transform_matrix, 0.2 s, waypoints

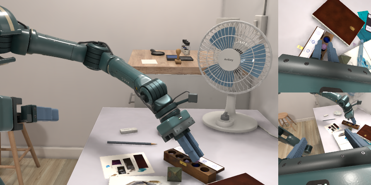R 472 -30 256, -26 90 -36, 92 34 18, 110. L 647 370 58, 67 -4 -74, -5 -100 1, 17. Camera 898 -339 442, -50 82 -27, 85 52 1
right matrix: -0.287 0.923 -0.258 0.472 0.282 0.339 0.898 -0.030 0.916 0.185 -0.357 0.256; gripper: 0.110
left matrix: 0.742 -0.052 0.669 0.647 -0.034 -0.999 -0.040 0.370 0.670 0.007 -0.743 0.058; gripper: 0.017

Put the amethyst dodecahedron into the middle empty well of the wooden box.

right matrix: -0.287 0.922 -0.258 0.472 0.281 0.339 0.898 -0.030 0.916 0.185 -0.357 0.256
left matrix: 0.742 -0.052 0.668 0.646 -0.034 -0.999 -0.040 0.372 0.669 0.007 -0.743 0.049; gripper: 0.007
